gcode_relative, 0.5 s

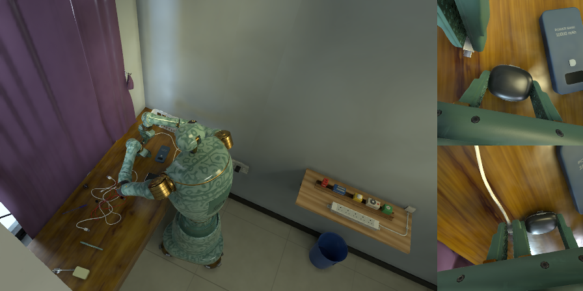R 582 -16 317, -1 24 -97, -99 -10 -2, 10. L 522 21 273, 5 -46 -89, -99 -10 0, 63. Base. Camera -570 743 2120, 35 -50 -80, -71 -69 12

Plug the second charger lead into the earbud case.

T1 G91 G1 X0.0 Y0.0 Z0.0 A0.0 B0.0 C0.0 S5.0
T2 G91 G1 X0.1 Y0.3 Z-10.8 A0.0 B0.0 C0.0 S52.7
